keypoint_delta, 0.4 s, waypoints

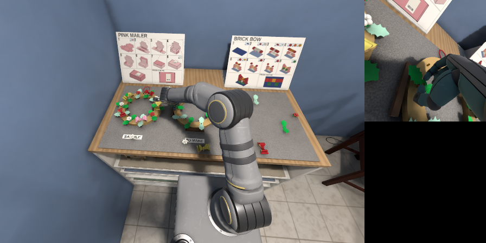R -29 612 538, -1 100 0, 41 0 91, 6, tips 15 25 91, 15 51 92, 6 37 56. Base. Camera 1503, 0 81 58, 100 0 0

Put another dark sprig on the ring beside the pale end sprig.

R499515500503500505498500494t500504499i501496498m500499500 B500500500
